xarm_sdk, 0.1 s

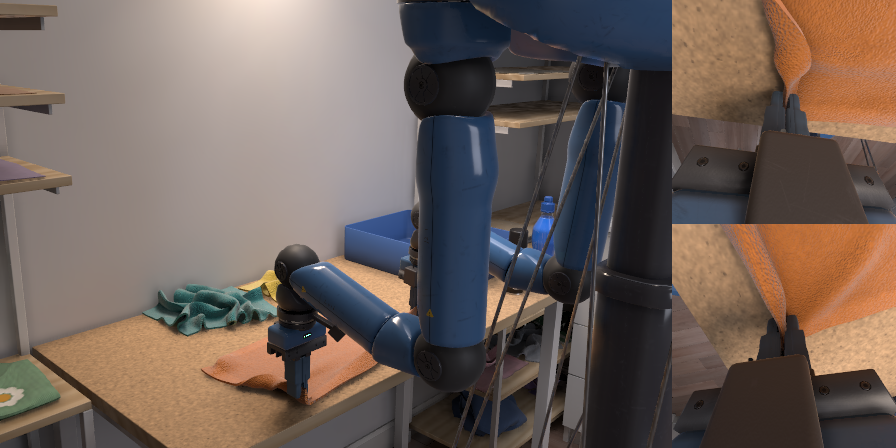R 429 -192 38, 7 0 -100, 100 0 7, 8. L 372 214 27, 1 0 -100, 0 -100 0, 5. Base. Camera -452 937 615, 69 -68 -26, -70 -71 1
right.set_servo_cartesian([428.9, -192.1, 38.0, 176.2, 0.0, 90.3])
right.set_gripper_position(70)
left.set_servo_cartesian([372.0, 214.0, 27.4, 179.9, -0.3, 0.3])
left.set_gripper_position(45)
base.move(0.0, 0.0, 0.0)

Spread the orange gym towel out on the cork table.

right.set_servo_cartesian([425.0, -192.7, 37.7, 176.4, 0.0, 90.3])
right.set_gripper_position(178)
left.set_servo_cartesian([372.1, 214.1, 26.9, 179.9, -0.2, 0.3])
left.set_gripper_position(0)
base.move(0.0, -0.1, 0.0)
